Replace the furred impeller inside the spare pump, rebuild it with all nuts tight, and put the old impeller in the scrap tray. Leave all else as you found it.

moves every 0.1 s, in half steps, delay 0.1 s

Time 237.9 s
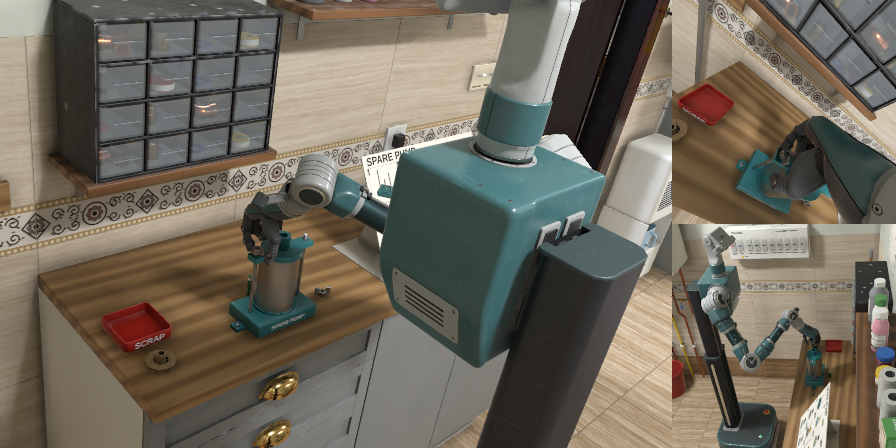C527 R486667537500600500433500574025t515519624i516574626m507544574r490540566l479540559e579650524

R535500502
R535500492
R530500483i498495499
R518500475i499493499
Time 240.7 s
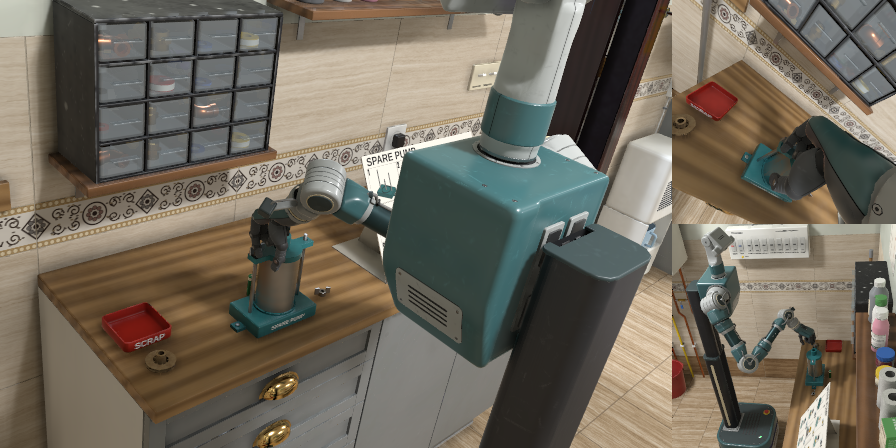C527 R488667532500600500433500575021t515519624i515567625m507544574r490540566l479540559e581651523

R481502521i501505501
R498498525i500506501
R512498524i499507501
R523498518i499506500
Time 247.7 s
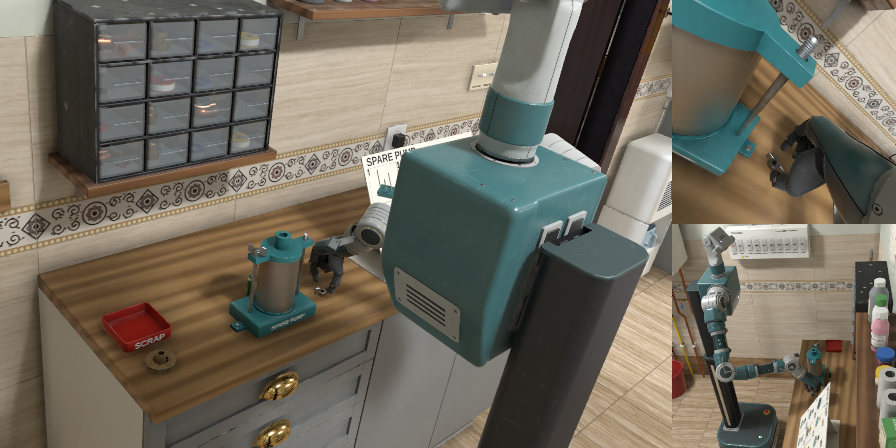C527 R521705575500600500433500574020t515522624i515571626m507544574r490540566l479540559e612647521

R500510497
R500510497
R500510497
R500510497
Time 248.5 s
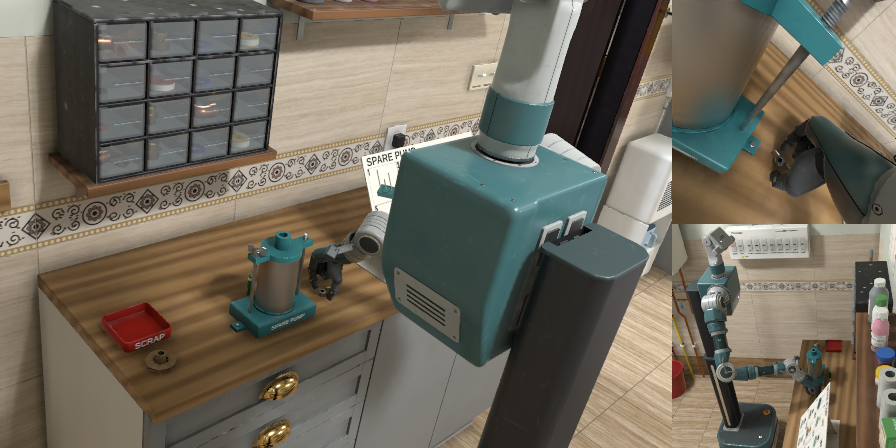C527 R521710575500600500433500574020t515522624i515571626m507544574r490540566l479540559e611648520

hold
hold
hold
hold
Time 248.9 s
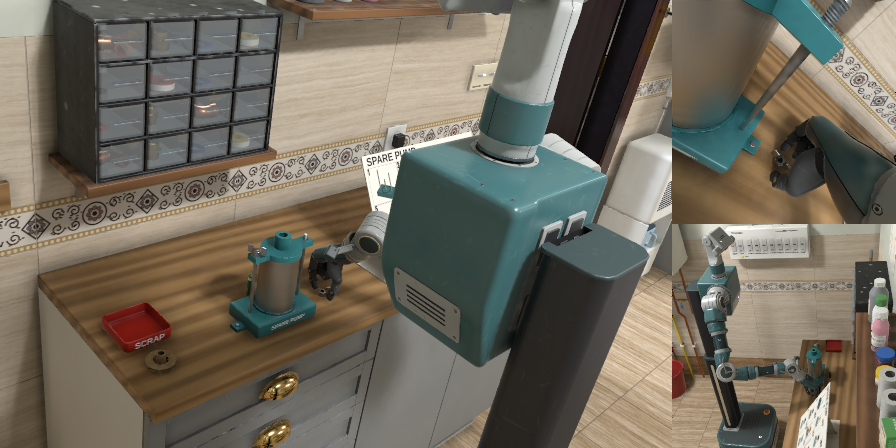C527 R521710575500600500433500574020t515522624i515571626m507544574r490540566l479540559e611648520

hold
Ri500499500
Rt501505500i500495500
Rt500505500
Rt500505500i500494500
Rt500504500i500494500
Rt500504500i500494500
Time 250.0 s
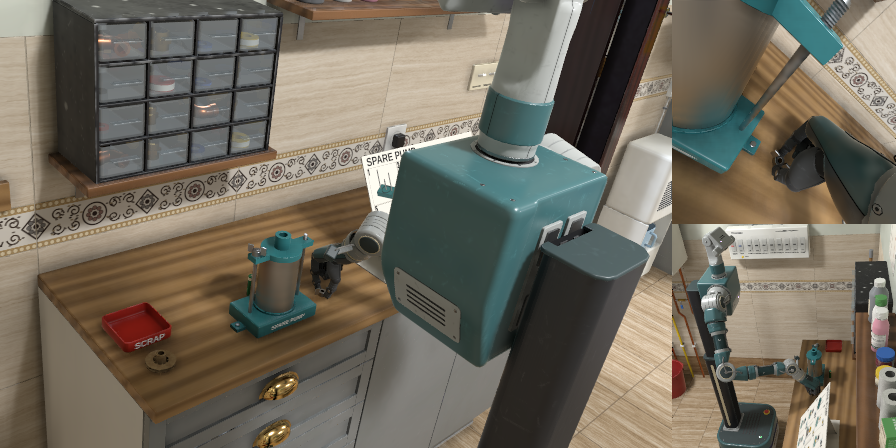C527 R521710575500600500433500574006t515531625i515560626m507544574r490540566l479540559e611648520

Rt500507498i501492497m500500498r500500498l500500499
Rt501512496i502488495m500500497r500500497l500500497
Rm500500497
Rt501512496i502488496m500500497r500500497l501501498
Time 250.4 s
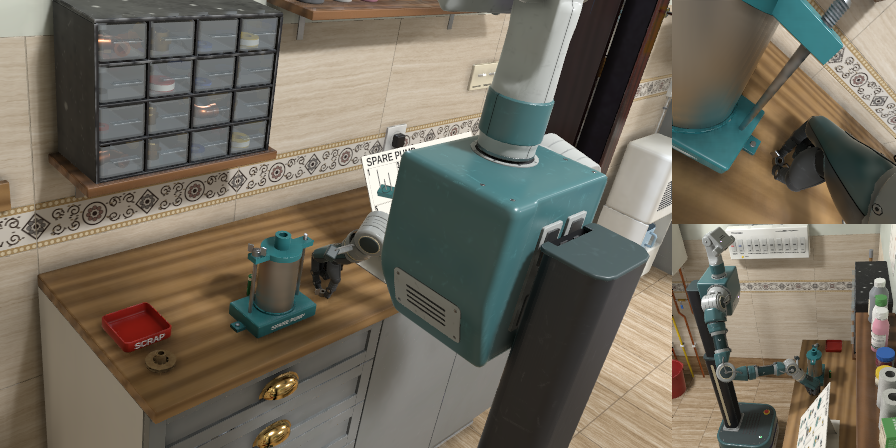C527 R521710575500600500433500574005t515532624i516559626m507544573r490540564l479540558e611648520

Rm500500497r500500497l501501498
Rm500500497l501501498
Rt501512497m500500497r500500497l500500498
hold
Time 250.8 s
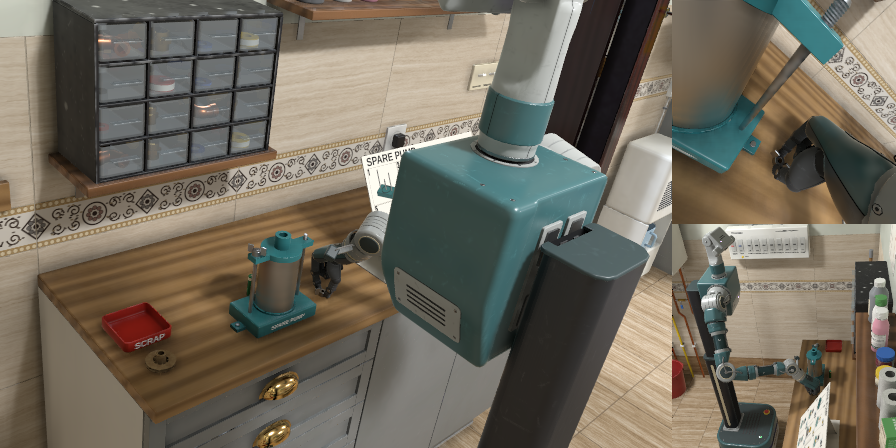C527 R521710575500600500433500574004t515532624i516559626m507544569r490540561l479541555e611648520

R499494498m500500497r500501497l500500498
R499480498
R500460497m500500497r500501498l500501498
R500436497
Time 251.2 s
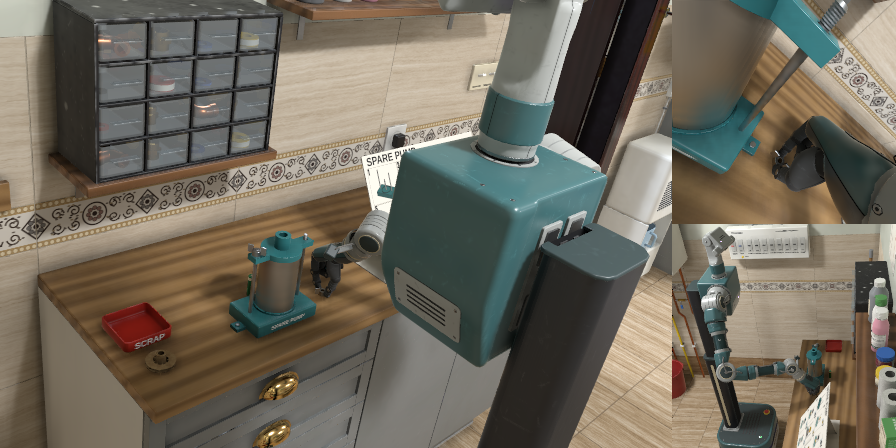C527 R521709575500600500433500574004t515532624i516559626m507544566r490541558l479541552e612648520

R499418496
R499408496m500501498r500501499
R499408496
R500406497
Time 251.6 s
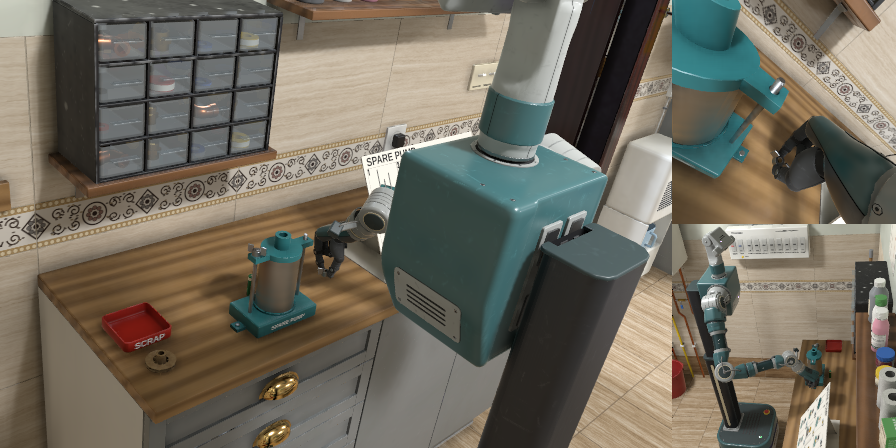C527 R521694575500600501433500574005t515532624i516559626m507545563r490541557l478542551e614644524

R500406497
R499406496
R494410492
R475422474
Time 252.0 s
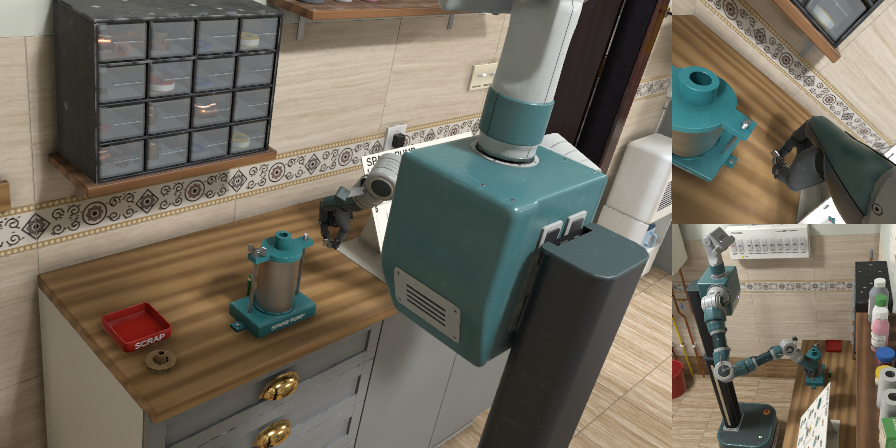C527 R521675575500600501433499574005t515532624i516559626m507545562r490542556l478542551e615639529

R456438454499500498500
R439458436
R438476435
R453500450
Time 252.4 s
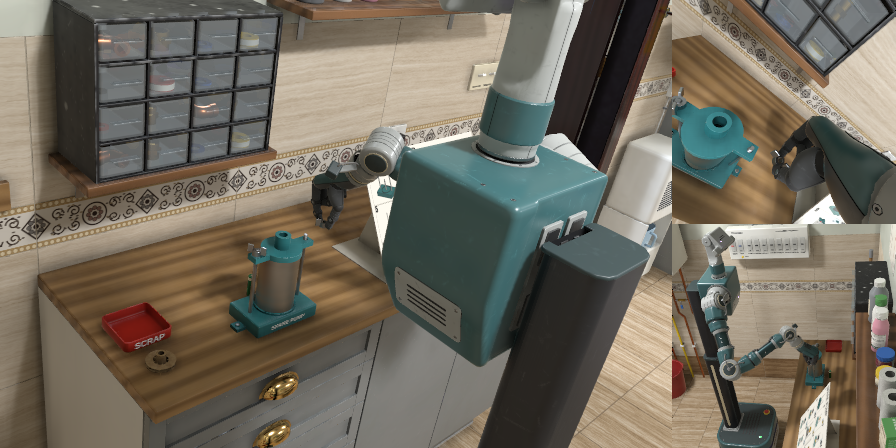C527 R514662568500600500433500574005t515532624i516559626m507545562r490542556l478542551e607639532

R476516471
R493516488
hold
hold
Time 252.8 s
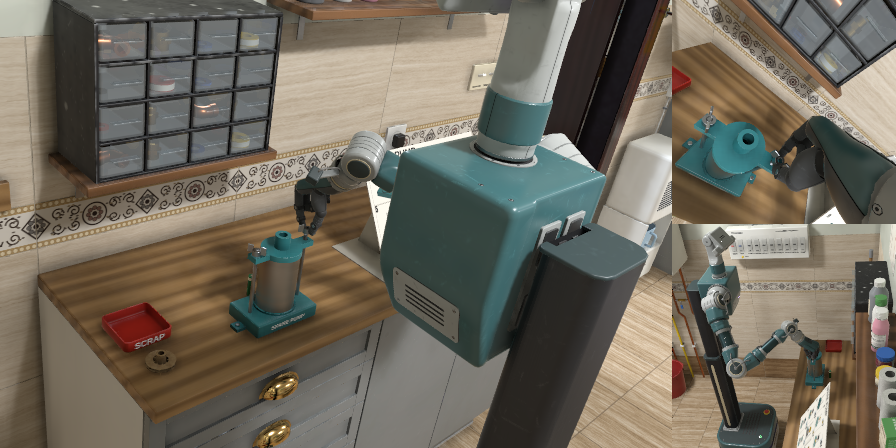C527 R507664561501600500433500574005t515532624i516559626m507545562r490542556l478542551e601642531

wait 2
R499500498
R500502500501500502500
R499504498t503512496r499501499
R500506497
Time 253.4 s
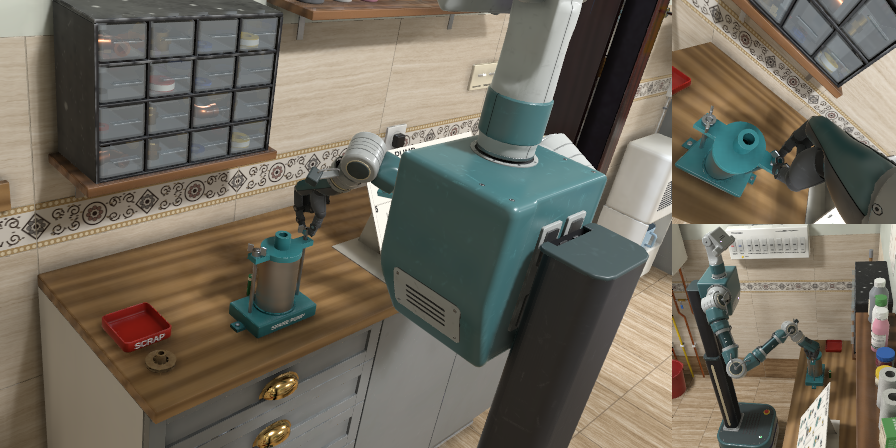C527 R507664561500600500433500574005t515532624i516559626m507545562r490542556l478542551e601642531

R499508496
R500510497
R500510497t500511497
R500510497
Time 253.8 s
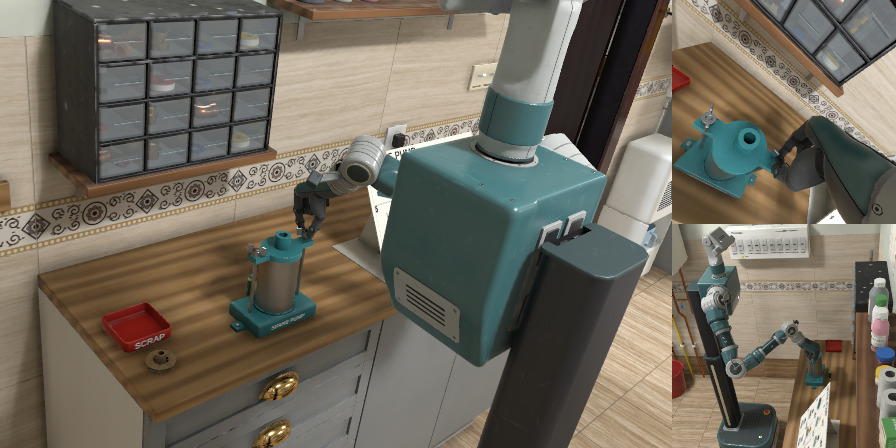C527 R507666562500600500433500574005t517532624i516559626m507545562r490543556l478542551e602643530

R499508496
R499498496
hold
hold
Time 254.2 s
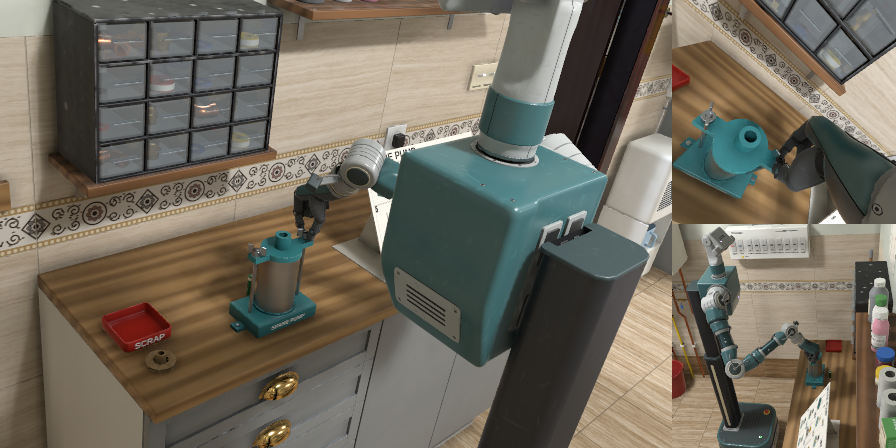C527 R507667562500600500433499574005t516533624i516559626m507545562r490543556l478542551e602643530

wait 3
Rt501510498i502489497
Rt500504499i501496499
Rt500499500i500501500
hold
Rt500498500i499501500
Rt500498500i499502500
Rt500496500i499505500m500500501r500500501
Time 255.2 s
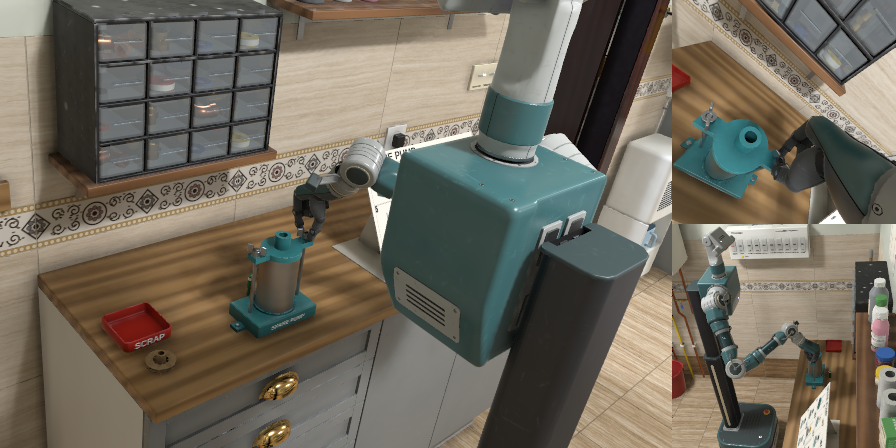C527 R507667562500600500433500574008t516530624i515561626m507545562r490543556l478542551e602643530

Rt500491500i500511499m500500502r500499502l500500503
Rt500490500i500512499m500498507r500498506l500499503
Rm499498508r500499504l501498506
Rm499499508l501499503
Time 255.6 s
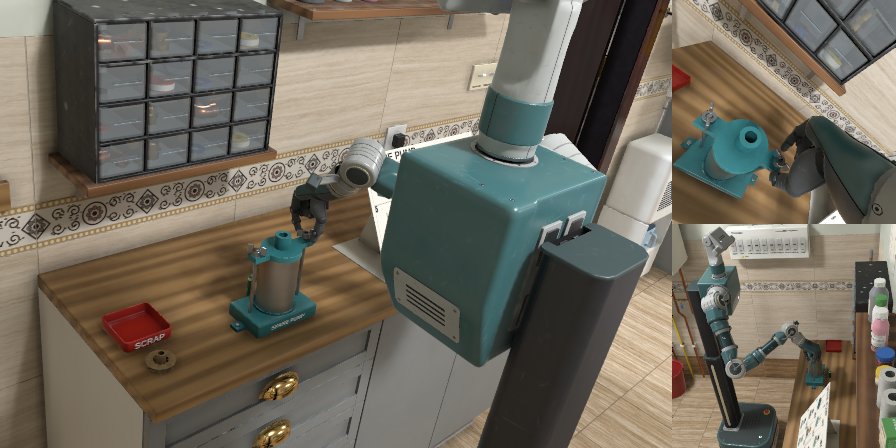C527 R507667562500600500433500574022t516521624i515572625m507544567r490541560l478541554e602643530

Ri500501500r501498503l500500503
Rt499500500m500500503r501498503l500500502
R515500490r500499503
R531502481500498500500r500501503l501499502
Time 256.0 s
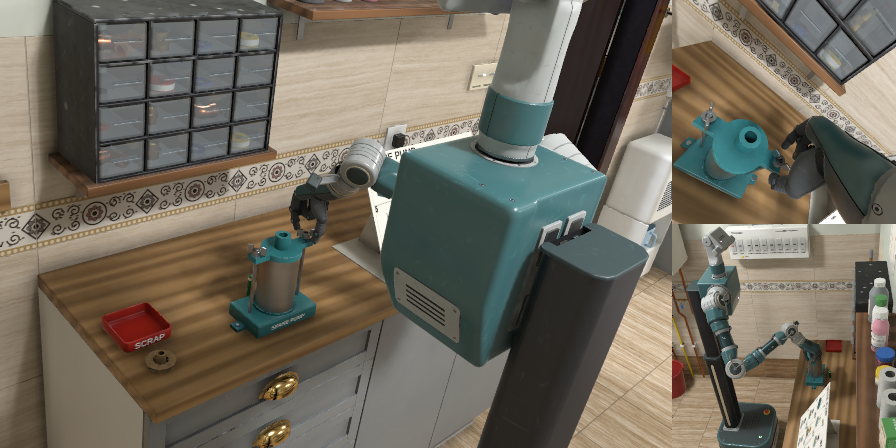C527 R507667562500600500433500574025t515519624i515575625m506543573r491539564l478540558e602643530

R541502481r500501501
R538500483r500501501
R527500482i500498500
R519500476i500497500
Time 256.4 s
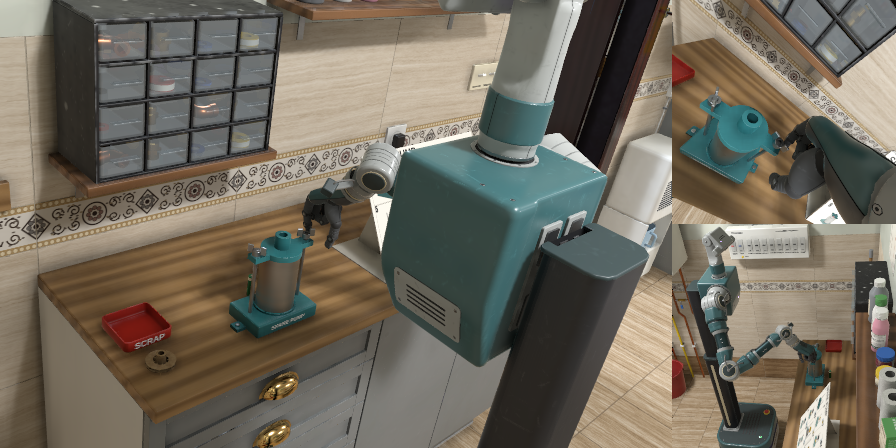C527 R514667559500600500432499574026t515519624i515577625m506543574r490540565l479539559e610642528

R507500474i500495500
R498500470i501493500
R484500472
R471500475i502493500
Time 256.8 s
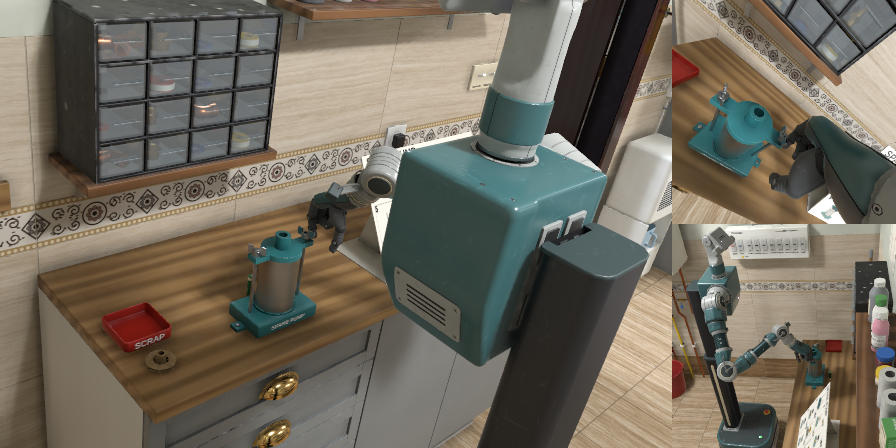C527 R516667555500600501433499574026t515519624i514577626m506543574r490540566l479539559e612642527

R463502484i502494500
R458502491
R463504502i502501500
R472502516i501505500
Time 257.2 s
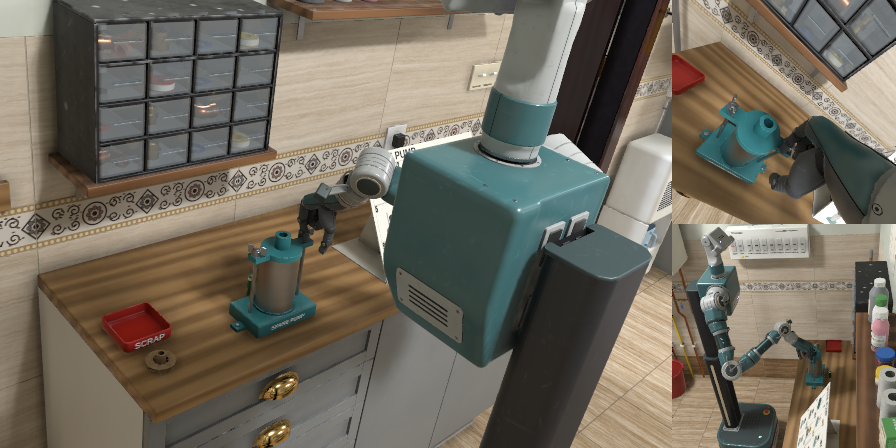C527 R510667553500600500433500574021t515519624i516567625m506543574r490540566l479539559e606645527

R488500523i500506500
R502498524i499507501
R515498521i499506501
R524498516
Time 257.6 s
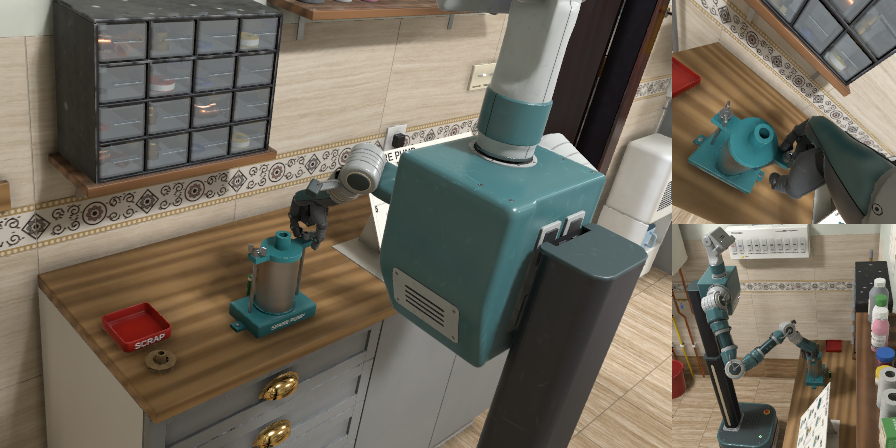C527 R507667557500600500432500573024t515519624i516573625m506543574r490540566l479539559e603644528

R531498508i499503500
R534498500
R534500490i498499499
R529500481i498496499
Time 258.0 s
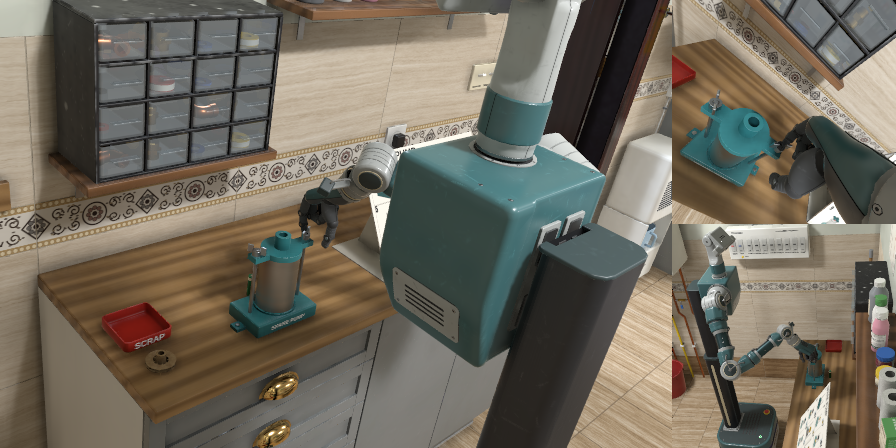C527 R513667559500600500432499573027t515519624i516580626m506543574r490540566l479539559e608643528

R518500475i499493499
R504500471i500492499
R490500469i501491500
R478500471i501491500
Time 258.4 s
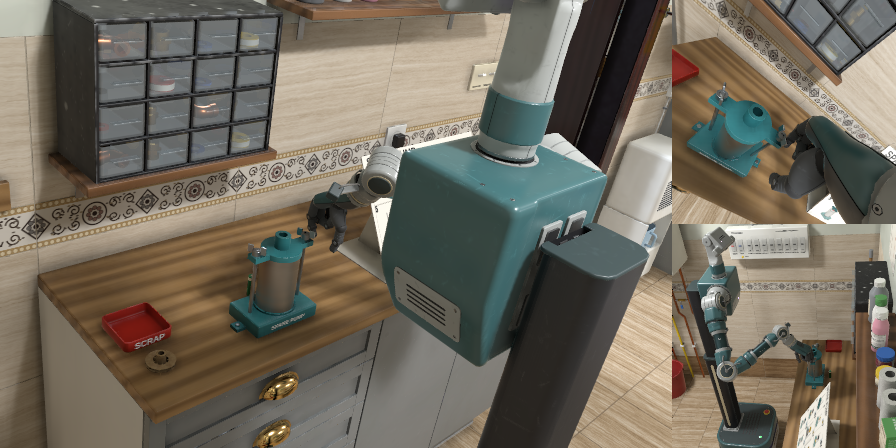C527 R516667556500600501433499574027t515519624i513578625m506543574r490540566l479539559e612642527

R468500477
R462502485i501495500
R459502495i501498500
R464504504i501501500
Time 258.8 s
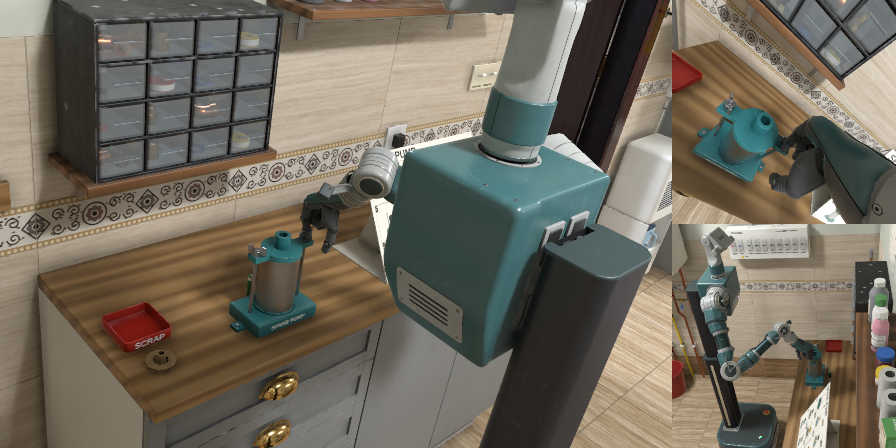C527 R511667553499600501433499574021t515519624i515567625m506543574r490540566l479539559e607645527

R477504516i501505501
R492500525i500506501
R508498525i500507501
R520498520i499506500
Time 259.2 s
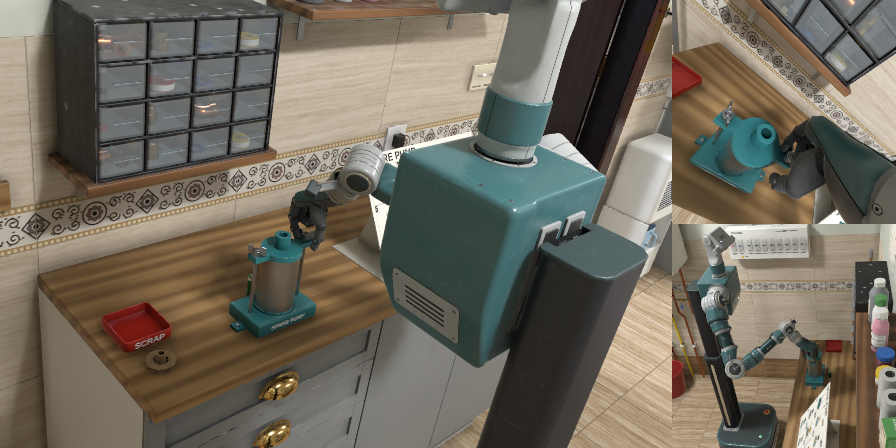C527 R507668557500600500432500573022t515519624i516570625m506543574r490540566l479539559e602645528

R527498511i499505500
R532498504
R533500496
R534500487
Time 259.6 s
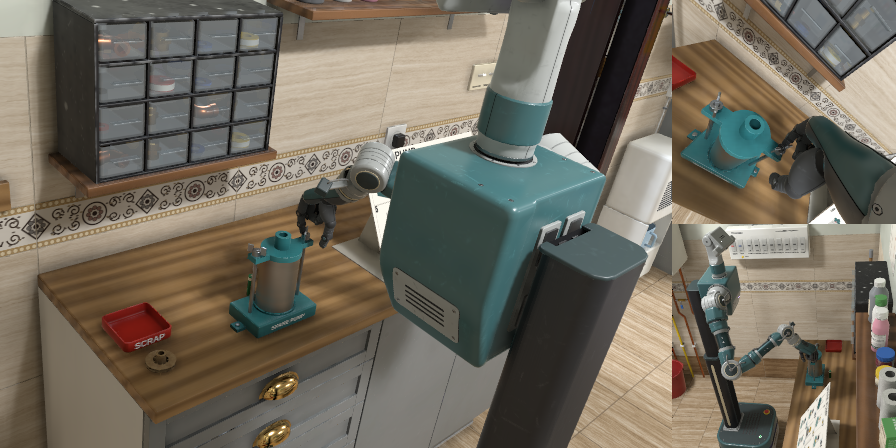C527 R512667559500600500432500573027t515519624i516579626m506543574r490540566l479539559e607643528

R525500477i498496499
R512500471i499493499
R497500469i500492499
R486498470i501491500
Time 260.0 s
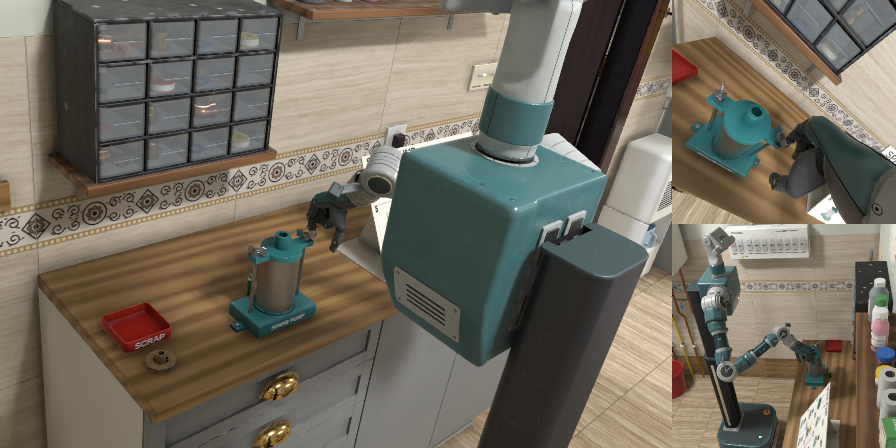C527 R516668556500600501433499574027t515519624i514580625m506543574r490540566l479539559e612642527

R472498476i501491500
R463500481i501493500
R460502489i501496500
R462502498i501500500
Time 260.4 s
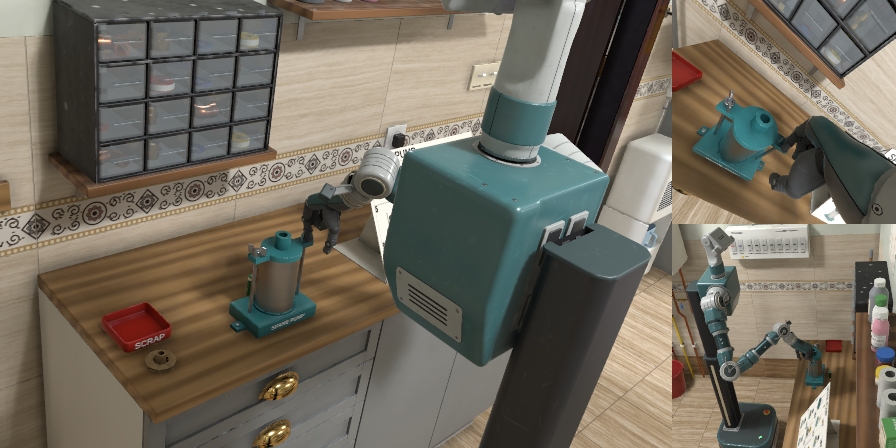C527 R512667553500600501433499574022t515519624i515569625m506543574r490540566l479539559e608645526

R472504510i501504500
R484504521i501506501
R499502524i500507501e505488512
R511498522i499507501
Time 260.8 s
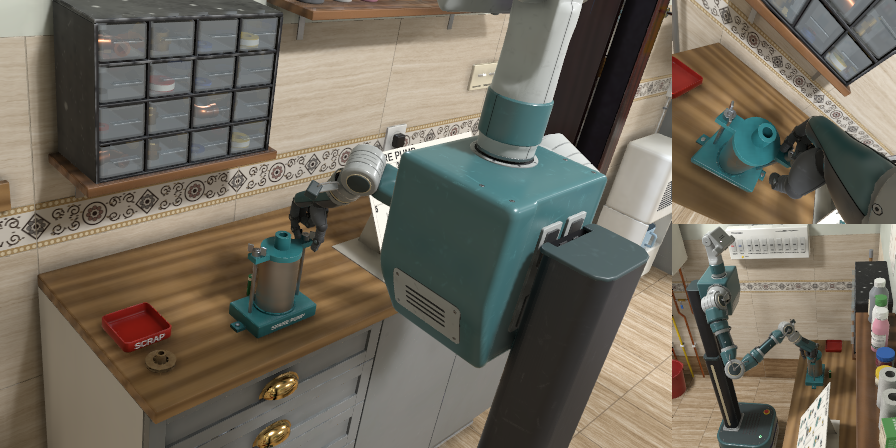C527 R507668556500600500432500574022t515519624i516570625m506543574r490540566l479539559e602645527

R524498516
R530498511i499504500
R534498500
R535500492
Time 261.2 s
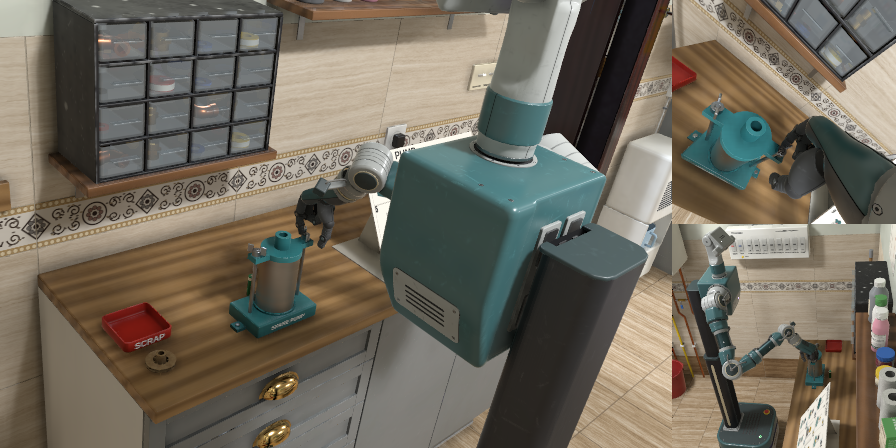C527 R511668559500600500432500573026t515519624i516578626m506543574r490540566l479539559e606643529

R530500483
R521500475i499494500
R506498469i499492499
R493500470i500491499
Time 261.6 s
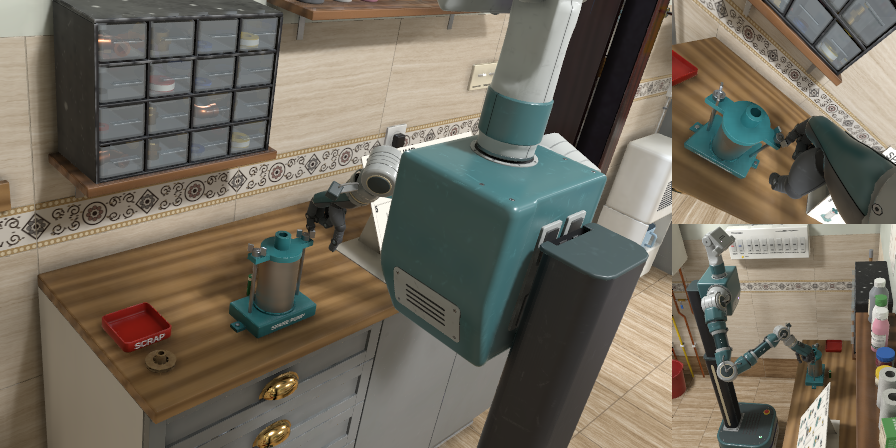C527 R516668557500600500432499574028t515519624i514581626m506543574r490540566l479539559e612642527

R480500473i501490499
R469500476
R463500484i501494500
R460500492
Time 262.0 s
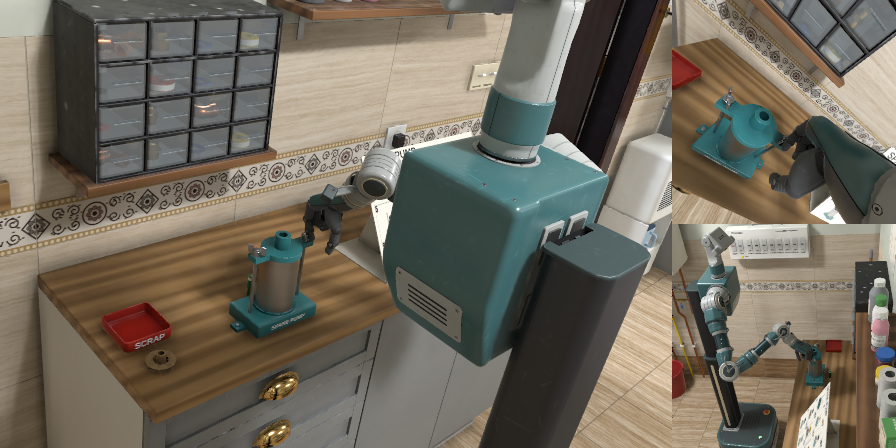C527 R513668554500600501433499574023t515519624i514571625m506543574r490540566l479539559e609644527

R464502504i501501501
R475504513i501505501
R491504521i500506501
R504502523i500507501
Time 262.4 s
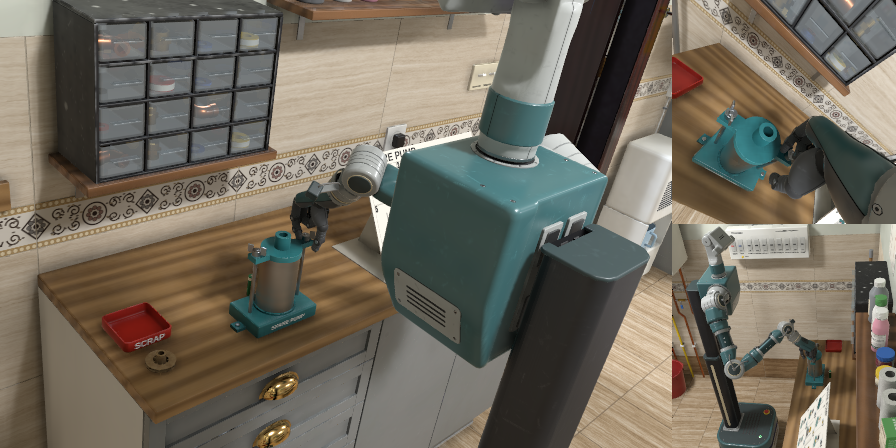C527 R507667555500600500432500574021t515519624i516568625m506543574r490540566l479539559e603645528

R517498520i499507501
R526498515i499506500
R532498507i499505500
R536500499
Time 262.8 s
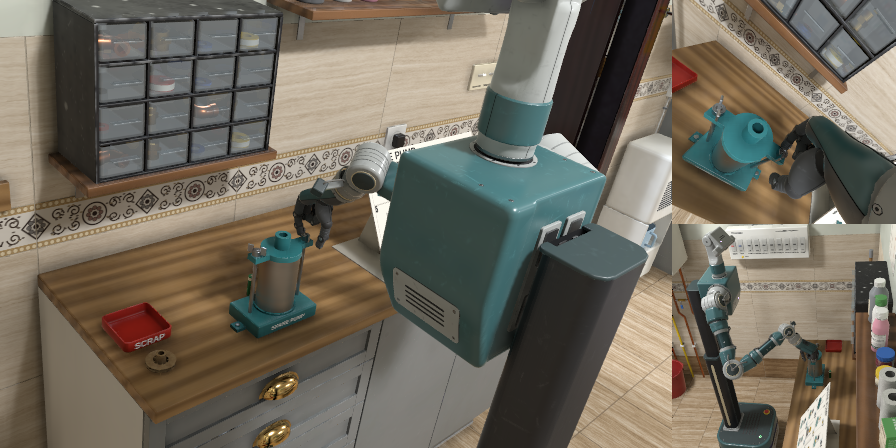C527 R510668559500600500432500573025t515519624i516577626m506543574r490540566l479539559e605644528

R531500487
R522500479i499496499
R512498480i499493499
Ri499491499
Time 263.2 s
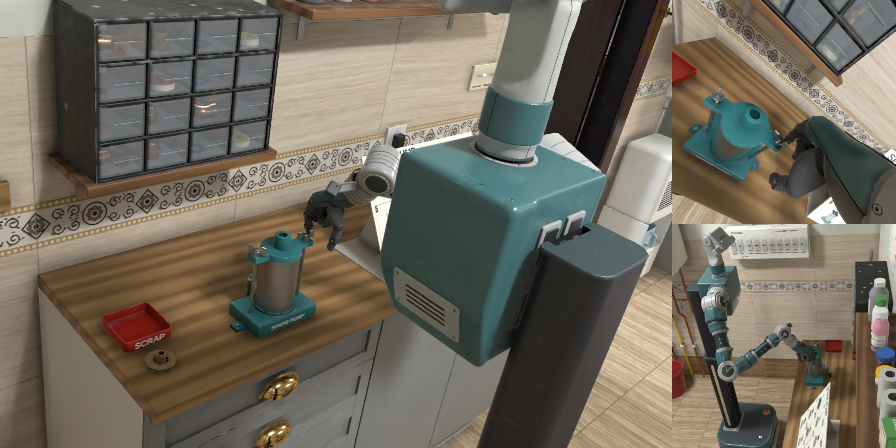C527 R515668558500600500432499574028t515519624i515582626m506543574r490540566l479539559e611642527

R499500490i500490500
Ri501490500
Ri501490499
Ri502491499
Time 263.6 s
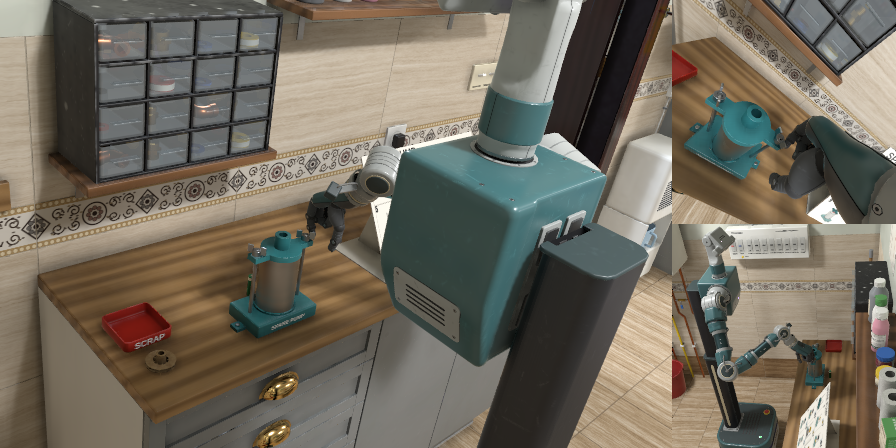C527 R515668557500600501433499574026t515519624i514577626m506543574r490540566l479539559e611642527

R500498497i502491499
R498492507
R498484510i501492499
R497474505i501495499
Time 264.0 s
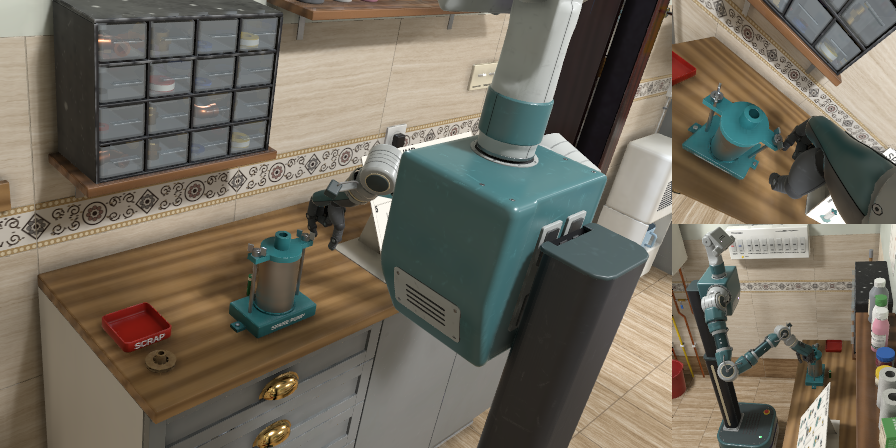C527 R515667559500600500432500574023t515519624i515571625m506543574r490540566l479539559e611642527

R496468498500498500500t501505500i500502500
R495468497500494500500t500505500i499504501
R492476499500480500500t500505500i499504501
R489486499500454500500t500505499i500496500
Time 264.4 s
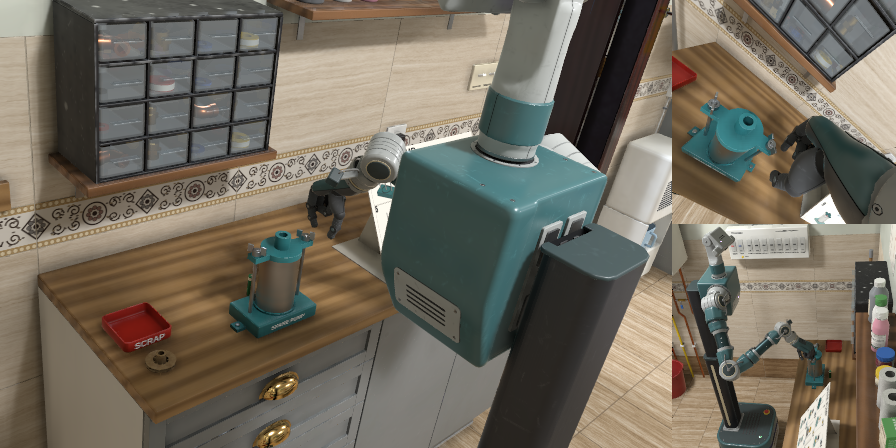C527 R515661559500600500430500572019t515523624i515571625m506543574r490540566l479539559e610640530

R487496500500434500500t502519495i503479495m500500498r500500498l500500498
R484500500500422500500t500501500i500497500m500500501r500500501l500500501
R483502501500418500500t501511498i501491498m500500499r500500499l500500499
R480504501500418500500t499491502i498509502m500500501r500500501l500500501
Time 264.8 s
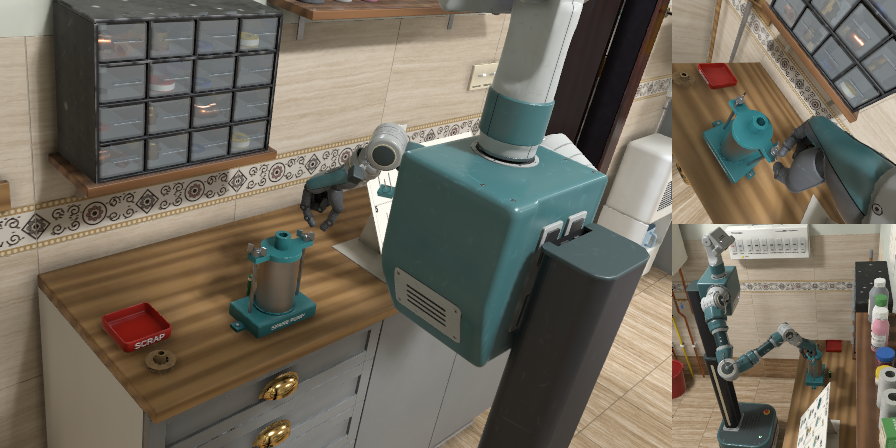C527 R512661560500600500406500534005t516533623i517562624m506543574r490540565l479539559e612635534

R480504501500420500500
R480504501500422500500
R482502500500434500500
R489502499500450500500
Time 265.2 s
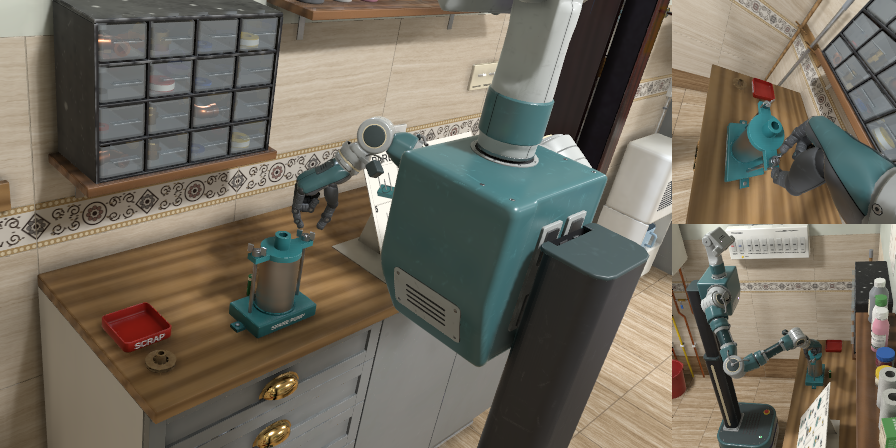C527 R508662561500600500402500480014t515527624i515567625m506543574r490540566l479539560e606630539

R493500498500470500500
R499500498500486500500
hold
hold
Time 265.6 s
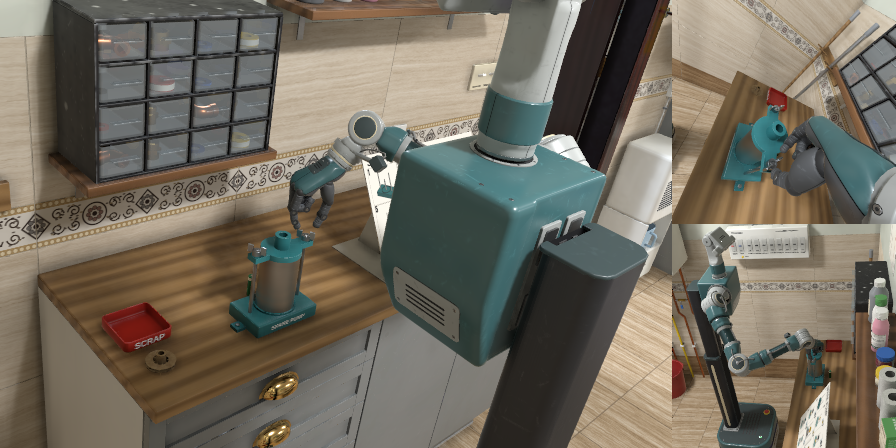C527 R506662561500600500408500462014t515526624i515567625m506543574r490540566l479539560e601630541

hold
R499500496500498500500
R500500494500492500500
R500502494502482499500
R500502494502474499500
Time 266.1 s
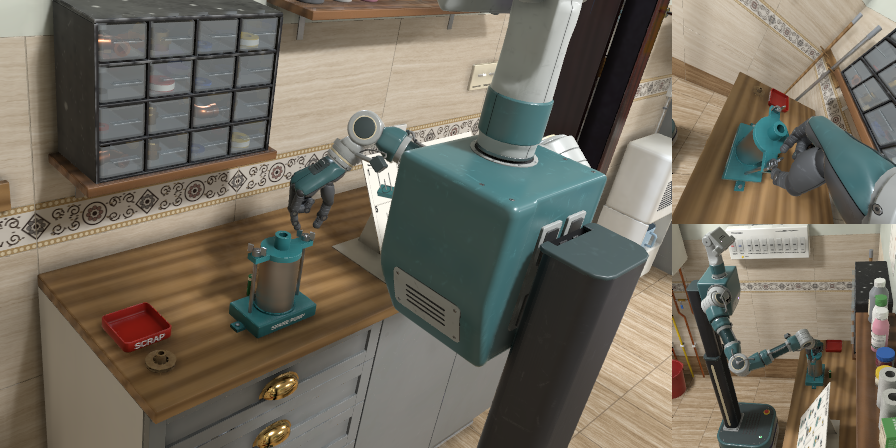C527 R507662561500600500409500458015t515526624i515567625m506543574r490540566l479539560e600630541

R500502497502474499500
R500500497500478500500
R502502496499486498500
R500506494
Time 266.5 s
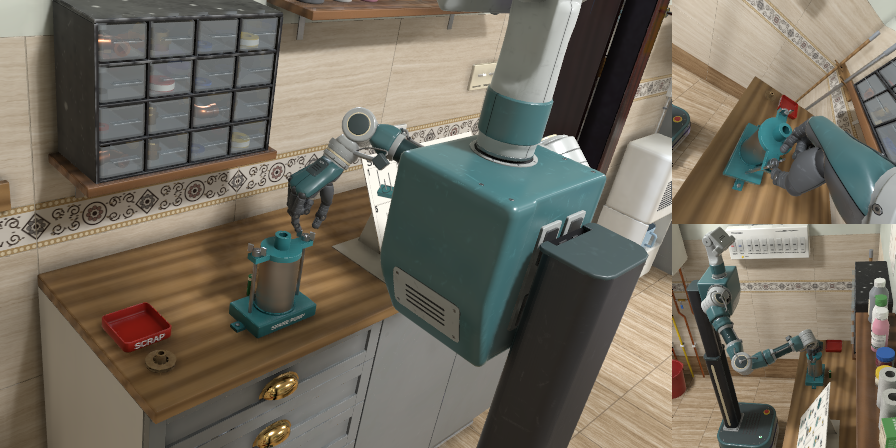C527 R507663561500600500417500444015t515526624i515567625m506543574r490540566l479539560e597629542

R500508497
R500510497
R500510497
R500510497
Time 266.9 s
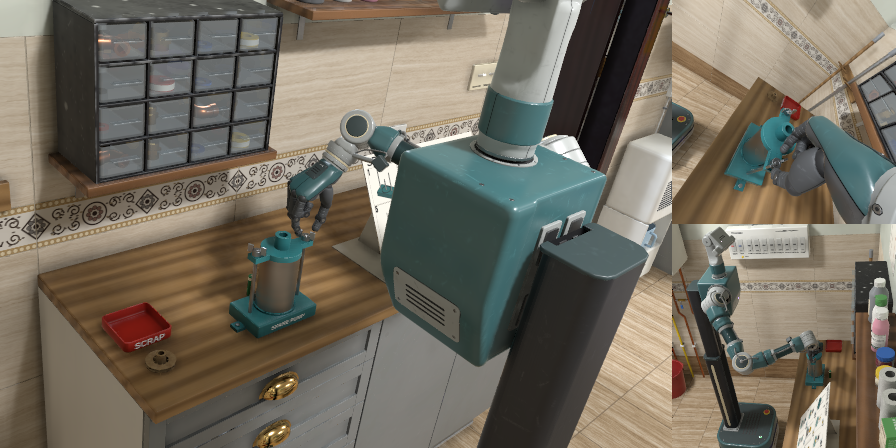C527 R507664560501600500418500443015t515526624i515567625m506543574r490540566l479539560e596630542

R500510497
R500508497
R500510497
R500510497
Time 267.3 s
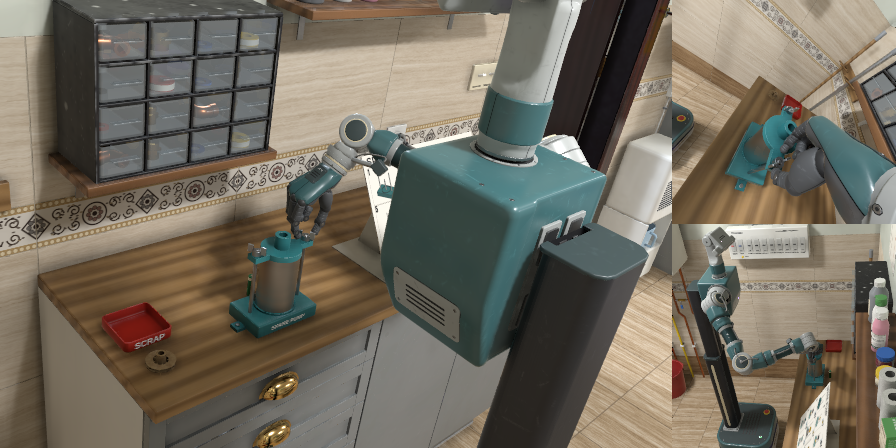C527 R507666560500600500418500443015t515526624i515567625m506543574r490540566l479539560e596630542

hold
R499502496
hold
Rt500504500i500496500
hold
